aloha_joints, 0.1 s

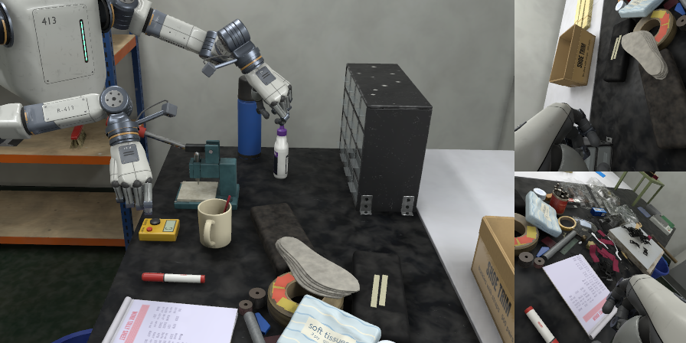R joints 55 22 -65 89 21 -89 83, 537 -75 930, 5 7 -100, 90 -44 1, 21, tips 16 22 106, 17 72 108, 7 44 75, -10 40 66, -22 39 59. L joints 53 47 -41 96 35 -92 19, 519 303 1017, -10 34 -93, -99 1 11, 11, tips 18 -28 107, 17 -66 107, 7 -44 74, -10 -40 66, -21 -39 59. Torso joints 635. Camera 1352 -550 1473, -65 62 -44, 69 72 1
[0.920, 0.820, -0.708, 1.684, 0.619, -1.607, 0.340, 0.12, 0.018, -0.028, 0.107, 0.017, -0.066, 0.107, 0.007, -0.044, 0.074, -0.010, -0.040, 0.066, -0.021, -0.039, 0.059, 0.964, 0.376, -1.138, 1.557, 0.358, -1.559, 1.448, 0.22, 0.016, 0.022, 0.106, 0.017, 0.072, 0.108, 0.007, 0.044, 0.075, -0.010, 0.040, 0.066, -0.022, 0.039, 0.059, 0.635]

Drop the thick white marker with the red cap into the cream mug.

[0.904, 0.839, -0.691, 1.685, 0.636, -1.583, 0.334, 0.12, 0.018, -0.028, 0.107, 0.017, -0.066, 0.107, 0.007, -0.044, 0.074, -0.010, -0.040, 0.066, -0.022, -0.039, 0.060, 0.896, 0.295, -1.178, 1.401, 0.253, -1.505, 1.627, 0.22, 0.016, 0.022, 0.106, 0.016, 0.072, 0.108, 0.007, 0.044, 0.075, -0.010, 0.040, 0.066, -0.021, 0.039, 0.059, 0.637]
